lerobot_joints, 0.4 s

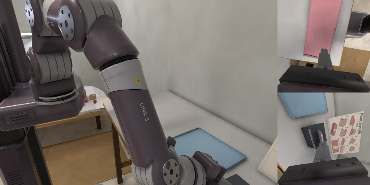R joints 66 38 51 66 -86 -49 121, 403 -559 164, 82 0 -58, 58 -1 82, 0. L joints 28 50 -4 113 31 26 31, 422 321 163, 8 -21 -97, -99 5 -9, 0. Torso joints 769. Base. Camera 120 -738 503, 36 87 -34, 92 -40 -3
{"right_j1.pos": 66.5, "right_j2.pos": 38.1, "right_j3.pos": 50.8, "right_j4.pos": 66.3, "right_j5.pos": -85.7, "right_j6.pos": -48.5, "right_j7.pos": 121.1, "right_grip.pos": 0, "left_j1.pos": 27.6, "left_j2.pos": 49.9, "left_j3.pos": -4.1, "left_j4.pos": 113.2, "left_j5.pos": 30.7, "left_j6.pos": 26.1, "left_j7.pos": 30.7, "left_grip.pos": 0, "t1.pos": 769.5, "forward.pos": 0.0, "left.pos": 0.0, "turn_left.pos": 0.0}

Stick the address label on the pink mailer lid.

{"right_j1.pos": 70.4, "right_j2.pos": 27.0, "right_j3.pos": 47.8, "right_j4.pos": 76.8, "right_j5.pos": -94.8, "right_j6.pos": -48.3, "right_j7.pos": 127.5, "right_grip.pos": 0, "left_j1.pos": 27.6, "left_j2.pos": 49.9, "left_j3.pos": -4.1, "left_j4.pos": 113.1, "left_j5.pos": 30.6, "left_j6.pos": 26.1, "left_j7.pos": 30.9, "left_grip.pos": 0, "t1.pos": 769.4, "forward.pos": 0.0, "left.pos": 0.0, "turn_left.pos": 0.0}
